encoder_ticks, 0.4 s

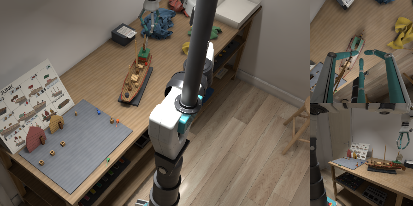R joints 81 73 -77 46 -95 90 -38, 501 -712 291, 0 1 -100, -98 -20 -1, 23, tips 0 -18 199, 15 9 199, -15 9 200. Torso joints 521. Base. Camera -268 691 1524, 29 -58 -76, -87 -50 5
2966,2874,1169,2573,967,3075,1614,23,0,-18,199,15,9,199,-15,9,200,521,0,0,2048

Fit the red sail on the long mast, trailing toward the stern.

2964,2870,1169,2562,969,3073,1606,23,0,-18,199,15,9,199,-16,9,200,522,26,90,1987
